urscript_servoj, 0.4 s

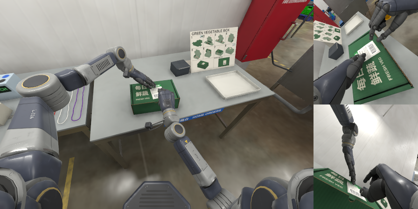R joints 22 6 -54 101 -67 -24 71, 559 -14 135, 84 18 -52, 52 6 85, 7, tips 15 31 124, 16 63 126, 7 43 74, -10 40 66, -22 39 60. L joints 19 88 -93 44 111 -69 -50, 633 110 101, -6 18 -98, -33 92 19, 30, tips 55 -104 74, 27 -144 97, 4 -154 101, -18 -145 97, -40 -123 85. Torso joints 511. Base. Head 0 50. Camera 108 0 589, 64 0 -77, 0 -100 0
servoj([0.3753, 0.1070, -0.9422, 1.7554, -1.1732, -0.4235, 1.2348]) # right
rq_move(235) # right
set_thumb([0.015, 0.031, 0.124]) # right
set_index([0.016, 0.063, 0.126]) # right
set_middle([0.007, 0.043, 0.074]) # right
set_ring([-0.010, 0.040, 0.066]) # right
set_little([-0.022, 0.039, 0.060]) # right
servoj([0.3307, 1.5410, -1.6229, 0.7603, 1.9307, -1.1985, -0.8743]) # left
rq_move(175) # left
set_thumb([0.055, -0.104, 0.074]) # left
set_index([0.027, -0.144, 0.097]) # left
set_middle([0.004, -0.154, 0.101]) # left
set_ring([-0.018, -0.145, 0.097]) # left
set_little([-0.040, -0.123, 0.085]) # left
set_torso([0.511])
set_base([0.000, 0.000, 0.0000])
set_head([0.0005, 0.8715])

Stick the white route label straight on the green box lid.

servoj([0.7524, 0.2225, -1.2031, 1.8589, -0.3930, -0.4035, 0.5844]) # right
rq_move(151) # right
set_thumb([0.015, 0.009, 0.124]) # right
set_index([0.015, 0.084, 0.126]) # right
set_ring([-0.010, 0.041, 0.066]) # right
set_little([-0.021, 0.039, 0.060]) # right
servoj([0.3363, 1.5683, -1.6462, 0.8093, 1.9063, -1.2228, -0.8000]) # left
rq_move(220) # left
set_middle([0.000, -0.139, 0.115]) # left
set_head([0.0000, 0.8694])
